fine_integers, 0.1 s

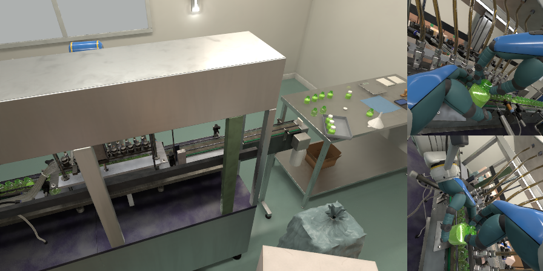R 505 2 1142, 30 -12 -95, 64 76 10, 20, tips 17 27 124, 22 62 126, 4 61 125. L 505 5 1103, 11 -93 -35, -99 -12 0, 76, tips 15 -1 125, 21 -92 126, 4 -92 125. Base. Camera 2046 168 2236, -73 25 -63, 32 95 0
50483,204,114244,9875,26359,-164,1980,1657,2718,12409,2198,6246,12561,434,6149,12496,50457,521,110324,15655,-13976,10921,7559,1523,-138,12481,2110,-9180,12581,418,-9214,12532,0,0,0

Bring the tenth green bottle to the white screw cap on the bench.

50477,205,114272,9875,26357,-167,480,1845,4587,11862,2069,4896,12083,460,5652,12296,50635,672,110290,15590,-14105,11294,6774,1526,-461,12484,2109,-8793,12584,418,-8727,12531,3,5,0
